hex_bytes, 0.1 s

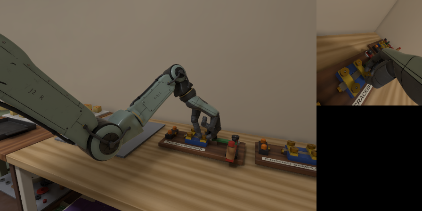R 183 293 705, 0 100 0, 99 0 -10, 12, tips 15 41 148, 32 70 149, 7 73 149, -14 52 67. Base. Camera 362, 0 24 97, 100 0 0

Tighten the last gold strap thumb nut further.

7FA7FE8017FF8028E2FFF8128017F2800800800800800800800800800800800800
